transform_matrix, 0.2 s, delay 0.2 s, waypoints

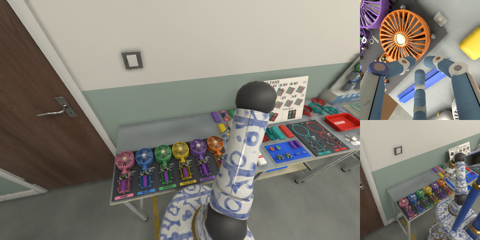R 452 -227 73, -1 34 -94, 16 -93 -34, 16, tips 0 -17 147, 14 8 147, -13 8 147. Base. Camera 40 134 731, 67 -14 -73, -20 -98 0
matrix: 0.987 0.160 -0.012 0.452 0.154 -0.928 0.340 -0.227 0.044 -0.338 -0.940 0.073; gripper: 0.016; thumb: 0.000 -0.017 0.147; index: 0.014 0.008 0.147; middle: -0.013 0.008 0.147
base: 0.000 0.000 0.000

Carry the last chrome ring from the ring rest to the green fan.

matrix: 0.998 -0.060 0.021 0.452 -0.063 -0.926 0.373 -0.293 -0.003 -0.373 -0.928 0.057; gripper: 0.017; thumb: 0.000 -0.016 0.147; middle: -0.014 0.008 0.147
